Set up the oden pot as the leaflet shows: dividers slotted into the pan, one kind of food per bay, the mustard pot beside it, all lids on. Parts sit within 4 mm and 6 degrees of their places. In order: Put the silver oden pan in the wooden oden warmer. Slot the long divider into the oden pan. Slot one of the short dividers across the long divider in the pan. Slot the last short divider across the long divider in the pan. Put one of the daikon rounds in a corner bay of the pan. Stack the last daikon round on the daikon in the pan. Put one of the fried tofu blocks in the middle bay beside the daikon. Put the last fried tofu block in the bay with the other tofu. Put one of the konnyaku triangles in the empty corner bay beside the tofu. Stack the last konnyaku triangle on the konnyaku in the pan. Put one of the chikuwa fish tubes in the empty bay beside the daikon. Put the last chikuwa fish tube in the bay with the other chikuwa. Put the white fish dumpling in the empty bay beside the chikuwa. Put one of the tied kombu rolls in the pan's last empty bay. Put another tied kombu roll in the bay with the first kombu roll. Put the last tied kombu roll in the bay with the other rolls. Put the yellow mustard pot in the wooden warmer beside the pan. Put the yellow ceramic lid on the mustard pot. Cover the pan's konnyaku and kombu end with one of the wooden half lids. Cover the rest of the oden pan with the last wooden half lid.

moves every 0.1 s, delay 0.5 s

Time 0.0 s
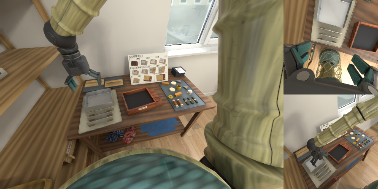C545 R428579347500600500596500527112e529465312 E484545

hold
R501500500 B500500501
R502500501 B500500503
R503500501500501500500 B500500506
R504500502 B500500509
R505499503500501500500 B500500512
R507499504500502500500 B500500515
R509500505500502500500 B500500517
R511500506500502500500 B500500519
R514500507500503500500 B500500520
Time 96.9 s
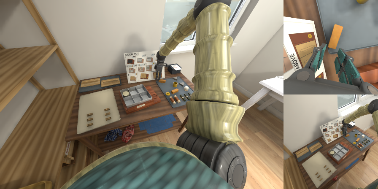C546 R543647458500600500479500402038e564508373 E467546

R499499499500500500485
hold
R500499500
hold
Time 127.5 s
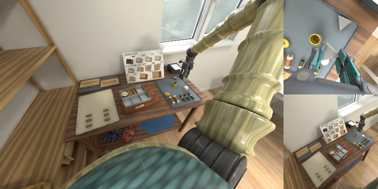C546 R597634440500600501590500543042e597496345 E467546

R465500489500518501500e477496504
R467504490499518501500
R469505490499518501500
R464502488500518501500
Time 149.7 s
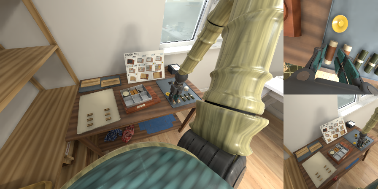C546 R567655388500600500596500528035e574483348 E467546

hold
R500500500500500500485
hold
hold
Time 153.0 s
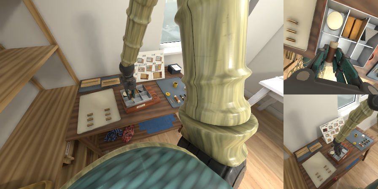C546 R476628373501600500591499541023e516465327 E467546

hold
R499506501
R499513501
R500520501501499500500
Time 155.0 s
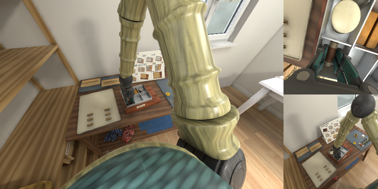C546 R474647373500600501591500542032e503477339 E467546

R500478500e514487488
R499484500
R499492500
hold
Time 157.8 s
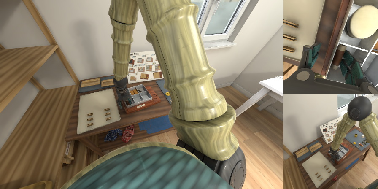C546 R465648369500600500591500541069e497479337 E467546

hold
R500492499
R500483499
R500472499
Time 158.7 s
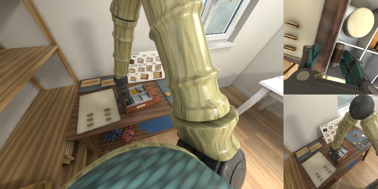C546 R466644369500600500591500541069e500476335 E467546

R549501505499502499500
R549501504499502499500
R550500504499502499500
R550501504499501498500e533499503
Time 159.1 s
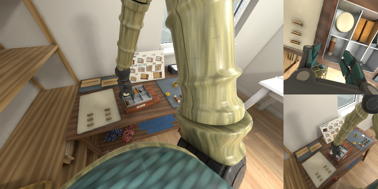C546 R473631370500600500591501540069e513467328 E467546

R550501504499501498500e533500502
R550501505499502499500e531500500
R549500505499502499500e530500499
R549500504499502498500e530501498
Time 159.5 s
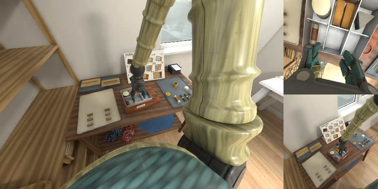C546 R495630372499600498593501538069e529464329 E467546

R550501505499502498500e529501497
R550501505499502498500e529502496
R550500505499502498500e529502496
R550500505e528502495
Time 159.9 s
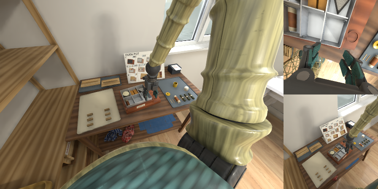C546 R518630374500600496593502536069e545464330 E467546

R550500505499502499500
R550501505499502498500
R550502505499501498500e517503497
R548504505499501498500e504503503
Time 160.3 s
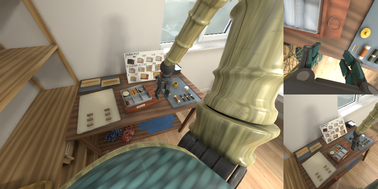C546 R540630375501600494594501533069e561465329 E467546

R540512504e496506513
R531519504500501498500e499511519
R518520502e501512519
R507516501e499509515
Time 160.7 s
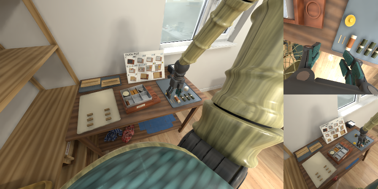C546 R562631377501600493595501530069e576467326 E467546

R501508500e496505509
Re497501503
R499499500
hold
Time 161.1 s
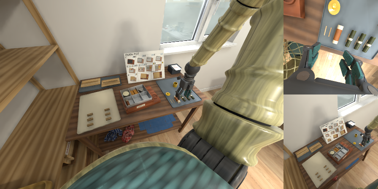C546 R580636379502600491596501529069e580471330 E467546

R500500500500500500466
R499502500
R499505500
R500507500
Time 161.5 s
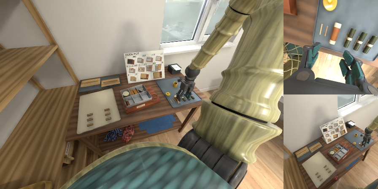C546 R582641379503600491596500529069e580473334 E467546

R500508499
R499511499
R499516500501501500500
R499520500
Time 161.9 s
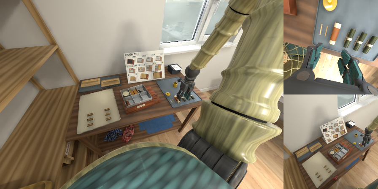C546 R582641379503600491596500529046e579474335 E467546

R499522500
R500518499
R500511499
R500504499
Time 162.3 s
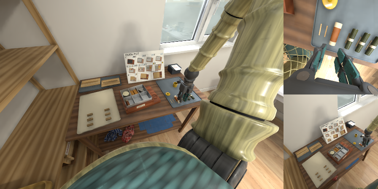C546 R582645379503600491596500529035e579476338 E467546

hold
hold
R499500500
R499500500500500500485
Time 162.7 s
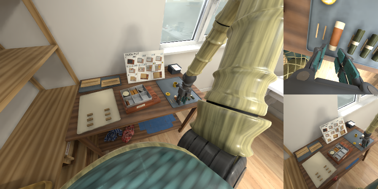C546 R582654379502600492596500528035e578482346 E467546

hold
hold
hold
R500498500
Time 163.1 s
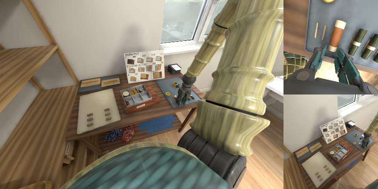C546 R582656379502600492596500528035e579483347 E467546

R500491500500500500497
R500482499
R498471499
R496462499498499499500
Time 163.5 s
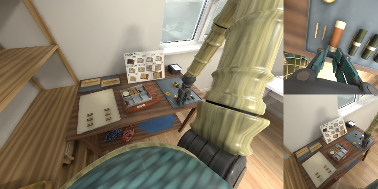C546 R581656379502600492596500528023e578483347 E467546

R491457499496499498500
R484455498494499498500
R474459497493498497500
R466466496492498497500
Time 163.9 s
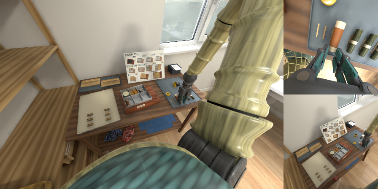C546 R582650379502600492596500528023e579480344 E467546

R458477495491498497500
R454485495490498497500
R451492494490498496500
R450497494491498497500e466504513
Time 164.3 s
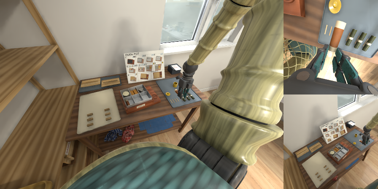C546 R576631378505599486596499529023e574469331 E467546

R449500494491498497500e471507514
R450500494491499498500e470508515
R450501493491499498500e468509514
R449500493491498498500e469510515
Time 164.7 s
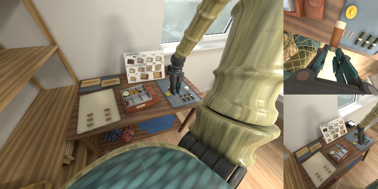C546 R558622376511596473594498533023e559464328 E467546

R449500494491498498500e469511514
R450500494491499498500e470513514
R450501494491499498500e470514514
R449501494491499498500e471515514
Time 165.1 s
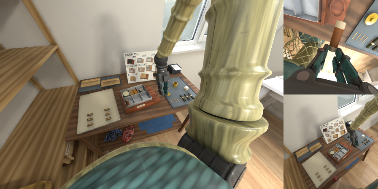C546 R536621374517591461593498535023e543466333 E467546

R449500494491499498500
R450500494492499498500
R454501494494499499500
R460501494496500500500
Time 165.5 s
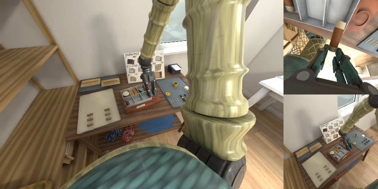C546 R514621371522584450592498539023e528471339 E467546

R471501496
R481500498
R490500499
hold
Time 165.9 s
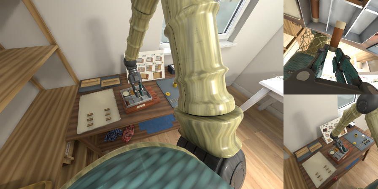C546 R492621369527576441591499541023e514477343 E467546

hold
hold
R501509500
R501518501
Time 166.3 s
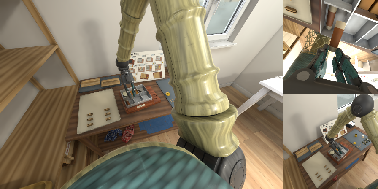C546 R481621368527575439591500541023e506480344 E467546

R500525502
R499527502500501499500
R499522501
R499514501
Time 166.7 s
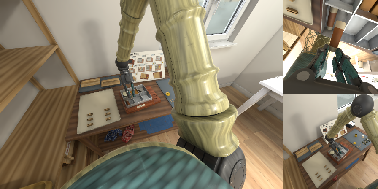C546 R480621368526575439591501541023e506480345 E467546

R500507500
hold
hold
R499499500500500500507
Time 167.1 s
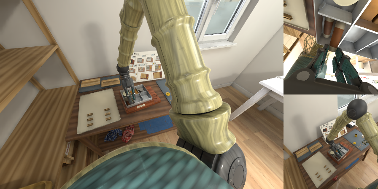C546 R480631368527575439592500540023e503487350 E467546

hold
R500500500
hold
R500499500501500500500
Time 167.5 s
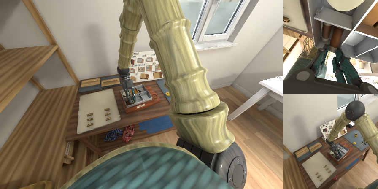C546 R480635369527575439592500540023e502489352 E467546

R499495501504500502500
R499492501508500504500
R499494503512500505500
R497497506515499507500
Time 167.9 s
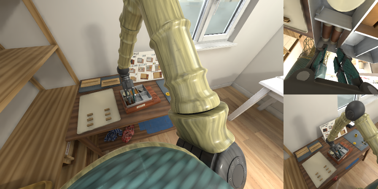C546 R480635369527575439592500540030e502489352 E467546

R496500507516499507500
R497501506516500507500
R497501506517500508500
R497501507517500508500
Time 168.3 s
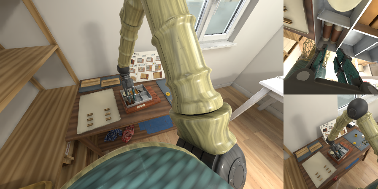C546 R480633369523581446592500540030e503486349 E467546

R497501507516500507500
R497502507516500507500
R497501507515500506500
R497500506512500505500
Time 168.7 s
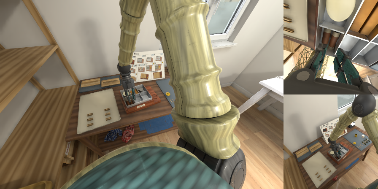C546 R479633372516592464591500540030e505478341 E467546

R498500504507500503500
hold
hold
hold
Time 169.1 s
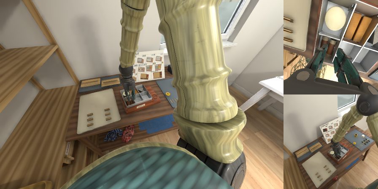C546 R477634375504599491591500541030e507472333 E467546

R499500499
hold
hold
R499501499
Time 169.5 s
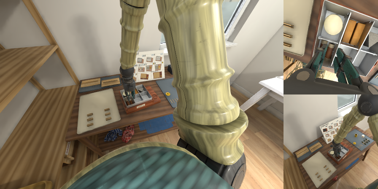C546 R476634377500600500591500541030e506470330 E467546

hold
hold
hold
R500499500500500501477
hold
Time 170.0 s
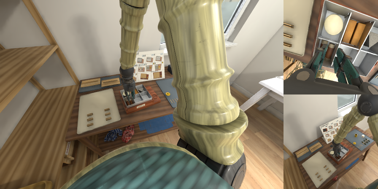C546 R476635377500600500591500541030e505470330 E467546

hold
R500500499
hold
hold
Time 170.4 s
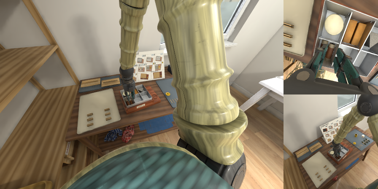C546 R476635377500600500591500541030e505470330 E467546

R502502496
R505504489501500500500
R505511488
R502520493
